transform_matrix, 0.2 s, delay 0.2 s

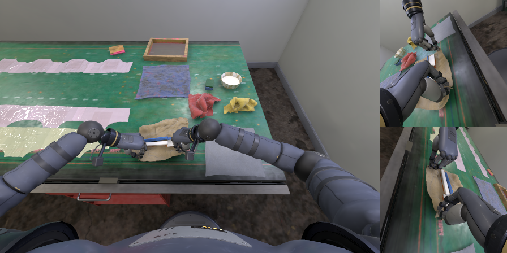R 426 38 897, -4 0 -100, 47 88 -2, 0, tips 17 42 122, 25 52 126, 5 40 122, -10 43 56, -22 41 51. L 401 211 890, -4 -4 -100, -24 97 -3, 0, tips 15 -31 123, 20 -45 124, 5 -42 123, -10 -43 56, -22 -42 51. Base. Head 0 55. Camera 122 0 1504, 57 0 -82, 0 -100 0
right matrix: -0.882 0.470 -0.039 0.426 0.471 0.882 0.000 0.038 0.034 -0.019 -0.999 0.897; gripper: 0.000; thumb: 0.017 0.042 0.122; index: 0.025 0.052 0.126; middle: 0.005 0.040 0.122; ring: -0.010 0.043 0.056; little: -0.022 0.041 0.051
left matrix: -0.969 -0.243 -0.036 0.401 -0.242 0.970 -0.038 0.211 0.044 -0.028 -0.999 0.890; gripper: 0.000; thumb: 0.015 -0.031 0.123; index: 0.020 -0.045 0.124; middle: 0.005 -0.042 0.123; ring: -0.010 -0.043 0.056; little: -0.022 -0.042 0.051
base: 0.000 0.000 0.000
head: 0.001 0.960

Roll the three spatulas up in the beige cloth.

right matrix: -0.878 0.468 -0.098 0.433 0.470 0.883 0.000 0.037 0.086 -0.046 -0.995 0.902; thumb: 0.017 0.056 0.116; index: 0.021 0.041 0.121; middle: 0.005 0.037 0.120; ring: -0.010 0.044 0.055
left matrix: -0.966 -0.244 -0.089 0.412 -0.242 0.970 -0.039 0.212 0.096 -0.016 -0.995 0.899; thumb: 0.017 -0.048 0.118; index: 0.020 -0.037 0.120; middle: 0.005 -0.036 0.119; ring: -0.011 -0.043 0.056; little: -0.021 -0.041 0.051
